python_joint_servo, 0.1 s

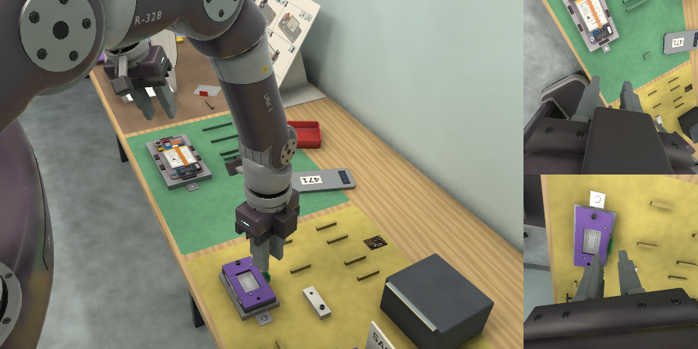R joints -27 57 26 76 0 20 95, 443 9 78, 2 1 -100, 93 37 2, 24. L joints 19 -9 67 103 22 -1 14, 363 294 222, 30 11 -95, 79 -58 19, 33. Torso joints 868. Base. Camera 185 -504 674, 35 72 -60, 90 -43 0
right.servo_j([-0.475, 0.994, 0.453, 1.330, 0.007, 0.340, 1.661])
right.gripper.move(0.024)
left.servo_j([0.332, -0.153, 1.173, 1.803, 0.377, -0.011, 0.252])
left.gripper.move(0.033)
torso.move(0.868)
base.move(0.000, 0.000, 0.000)

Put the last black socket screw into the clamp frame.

right.servo_j([-0.420, 1.003, 0.447, 1.313, 0.001, 0.358, 1.158])
left.servo_j([0.332, -0.152, 1.173, 1.804, 0.377, -0.012, 0.252])
